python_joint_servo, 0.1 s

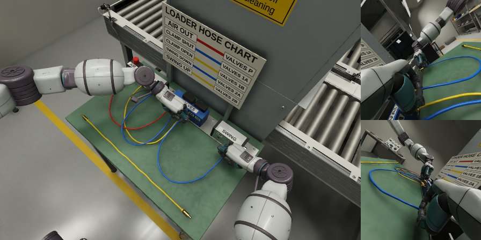R joints 87 41 -64 50 133 -73 -94, 865 -290 895, 12 41 -90, 8 90 42, 0, tips 26 47 135, 28 64 136, 9 56 78. L joints 94 27 -78 69 123 -44 -67, 858 -54 930, 13 -38 -91, -12 91 -40, 0, tips 24 -49 133, 28 -64 135, 8 -56 78. Torso joints 470. Base. Camera 461 -324 1746, 42 29 -86, 65 -76 6
right.servo_j([1.521, 0.715, -1.116, 0.881, 2.313, -1.273, -1.638])
right.gripper.move(0.000)
right.move_thumb(0.026, 0.047, 0.135)
right.move_index(0.028, 0.064, 0.136)
right.move_middle(0.009, 0.056, 0.078)
left.servo_j([1.641, 0.476, -1.358, 1.207, 2.144, -0.770, -1.162])
left.gripper.move(0.000)
left.move_thumb(0.024, -0.049, 0.133)
left.move_index(0.028, -0.064, 0.135)
left.move_middle(0.008, -0.056, 0.078)
torso.move(0.470)
base.move(0.000, 0.000, 0.000)

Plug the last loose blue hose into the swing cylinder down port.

right.servo_j([1.520, 0.720, -1.113, 0.890, 2.312, -1.268, -1.641])
right.move_thumb(0.025, 0.058, 0.129)
right.move_index(0.030, 0.054, 0.129)
right.move_middle(0.009, 0.056, 0.077)
left.move_thumb(0.026, -0.059, 0.128)
left.move_index(0.030, -0.055, 0.130)
